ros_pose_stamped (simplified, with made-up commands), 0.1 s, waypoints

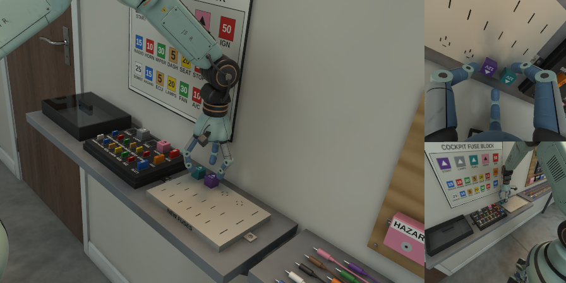R 458 -316 64, 0 0 -100, 27 96 0, 64, tips 0 -41 146, 34 20 146, -34 20 147. Base. Camera -297 -698 552, 80 40 -44, 49 -86 11
pose: {position: {x: 0.4580, y: -0.3157, z: 0.0640}, orientation: {x: -0.134, y: -0.991, z: 0.001, w: 0.000}}
gripper: {position: 0.0640}
thumb: {thumb_x: 0.0000, thumb_y: -0.0406, thumb_z: 0.1461}
index: {index_x: 0.0345, index_y: 0.0201, index_z: 0.1462}
middle: {middle_x: -0.0342, middle_y: 0.0197, middle_z: 0.1465}
base: {forward: 0.0000, left: 0.0000, turn_left: 0.000}

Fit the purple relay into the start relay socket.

pose: {position: {x: 0.4578, y: -0.3156, z: 0.0487}, orientation: {x: -0.134, y: -0.991, z: 0.003, w: 0.000}}
gripper: {position: 0.0562}
thumb: {thumb_x: 0.0000, thumb_y: -0.0366, thumb_z: 0.1461}
index: {index_x: 0.0305, index_y: 0.0181, index_z: 0.1462}
middle: {middle_x: -0.0302, middle_y: 0.0177, middle_z: 0.1465}
base: {forward: -0.0005, left: -0.0003, turn_left: 0.000}
